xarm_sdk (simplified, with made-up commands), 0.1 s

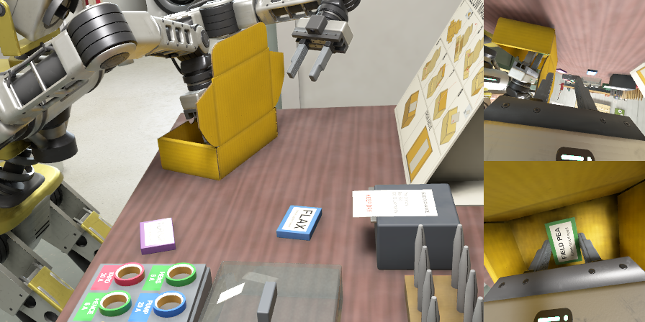R 392 40 839, 23 -7 -97, -30 -95 0, 52. L 543 148 951, -31 -75 -58, 92 -38 0, 42. Base. Camera 793 -1135 1377, -27 86 -42, 96 25 -9
right.set_servo_cartesian([392.0, 40.1, 838.8, 180.0, -14.0, -17.6])
right.set_gripper_position(401)
left.set_servo_cartesian([542.6, 148.5, 950.5, -179.9, 54.7, 67.7])
left.set_gripper_position(322)
base.move(0.0, 0.0, 0.0)

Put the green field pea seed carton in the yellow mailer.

right.set_gripper_position(601)
